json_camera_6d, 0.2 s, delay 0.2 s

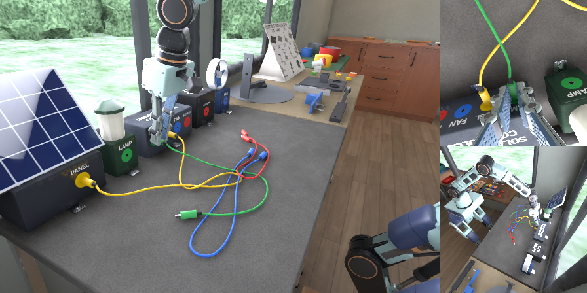R -143 -28 651, -24 80 55, -49 39 -78, 12. Base. Camera 338, 3 -89 -46
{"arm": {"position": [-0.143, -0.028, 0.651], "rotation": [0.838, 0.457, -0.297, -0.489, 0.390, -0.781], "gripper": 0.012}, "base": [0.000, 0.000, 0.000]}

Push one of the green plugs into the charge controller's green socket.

{"arm": {"position": [-0.143, -0.028, 0.651], "rotation": [0.839, 0.457, -0.297, -0.489, 0.389, -0.781], "gripper": 0.023}, "base": [0.000, 0.000, 0.000]}
